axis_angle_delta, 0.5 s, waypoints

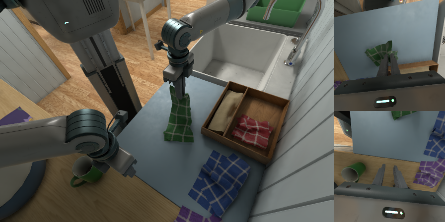R 565 -142 141, 0 1 -100, 92 39 0, 30. L 423 176 151, 0 0 -100, -39 92 0, 8. Base. Camera 802 -78 669, -54 25 -81, 55 83 -11

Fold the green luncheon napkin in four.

right position: 0.0 0.0 0.0; rotation: -0.08 -0.72 0.69 0.1
left position: -1.2 3.0 -4.9; rotation: 0.70 -0.71 0.12 0.1; gripper: 0.5
base: 0.0 0.0 0.0
